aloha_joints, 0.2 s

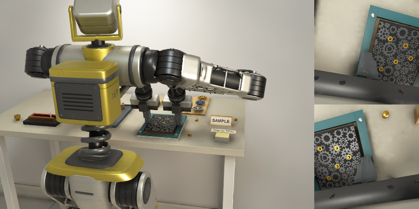R joints 56 57 -80 136 -133 86 76, 343 -186 830, 29 0 -96, 2 -100 1, 0. L joints 66 5 -91 108 50 -99 -79, 340 -51 830, 29 2 -96, 2 -100 -1, 0. Torso joints 383. Base. Camera -914 -451 1387, 90 26 -35, 26 -96 -3
[1.151, 0.096, -1.585, 1.890, 0.866, -1.722, -1.374, 0.00, 0.979, 0.999, -1.397, 2.365, -2.313, 1.499, 1.334, 0.00, 0.383, 0.000, 0.000, 0.000]

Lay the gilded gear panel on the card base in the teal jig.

[1.150, 0.104, -1.585, 1.900, 0.864, -1.713, -1.376, 0.00, 0.977, 1.007, -1.395, 2.368, -2.310, 1.486, 1.329, 0.00, 0.383, 0.000, 0.000, 0.000]
